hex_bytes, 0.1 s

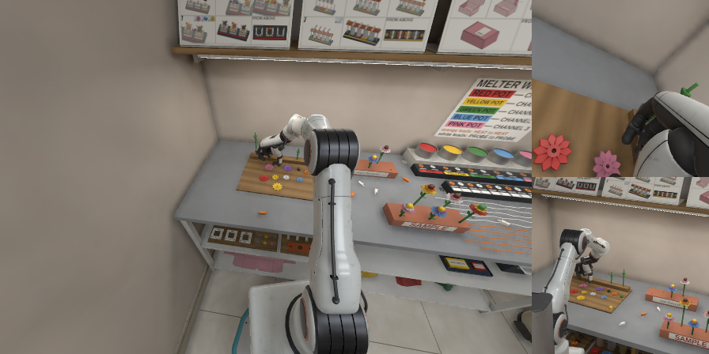R 19 644 755, 0 100 0, -83 0 56, 29, tips 23 31 156, 23 102 158, 9 62 105, -14 57 94, -30 55 84. Base. Camera 688, 0 71 71, 100 0 0

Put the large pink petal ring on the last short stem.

7FE7F9840800800800C8A800800800800800800800800800800800800800800800800800800
